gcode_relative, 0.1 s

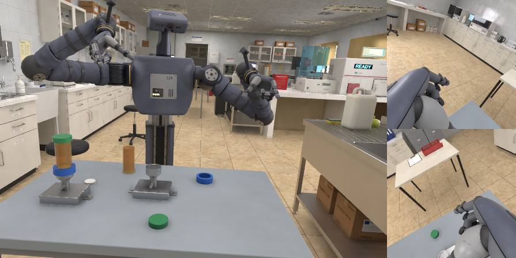R 493 -172 404, 50 63 -59, 65 -72 -22, 72, tips 15 -12 123, 15 105 124, 6 44 75, -10 40 66, -21 39 60. L 504 312 310, 72 -45 -52, -58 -81 -9, 71, tips 15 12 123, 15 -104 124, 6 -44 75, -10 -40 67, -22 -39 60. Base. Camera 1373 -81 408, -95 18 -24, 17 98 5

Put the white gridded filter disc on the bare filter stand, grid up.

T1 G91 G1 X-0.6 Y-1.2 Z-4.1 A0.0 B0.0 C0.0 S69.4
T1 M100 (thumb) 0.2 1.7 -0.1
T1 M100 (index) 0.1 -4.3 0.5
T2 G91 G1 X1.1 Y-3.9 Z-2.2 A0.5 B0.1 C-0.5 S69.2
T2 M100 (thumb) 0.1 -1.6 0.9
T2 M100 (index) -0.7 4.0 1.2
